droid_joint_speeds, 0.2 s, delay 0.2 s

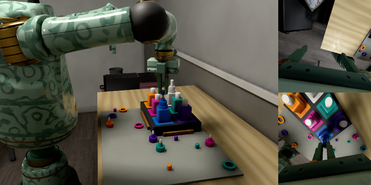R joints 105 26 -104 96 126 -95 39, 477 -100 173, 0 0 -100, 85 -53 0, 13. L joints 125 87 -106 112 141 -126 70, 367 458 253, 1 0 -100, 0 -100 0, 110. Torso joints 368. Base. Camera 196 -868 449, 22 92 -33, 97 -24 -2

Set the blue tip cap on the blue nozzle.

[-0.03, 0.00, -0.01, -0.01, -0.04, 0.02, -0.01, 1.00, 0.00, 0.00, 0.00, 0.00, 0.00, 0.00, 0.00, 0.00, 0.000, 0.000, 0.000, 0.00]
